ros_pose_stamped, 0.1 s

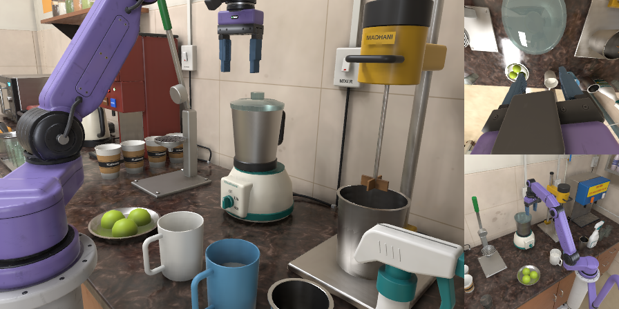R 450 -260 1219, 0 0 -100, -50 -87 0, 69. Camera -382 -278 1236, 96 4 -27, 4 -100 1
pose: {position: {x: 0.4504, y: -0.2605, z: 1.2190}, orientation: {x: 0.966, y: -0.259, z: 0.002, w: 0.000}}
gripper: {position: 0.0686}

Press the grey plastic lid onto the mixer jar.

finished: true
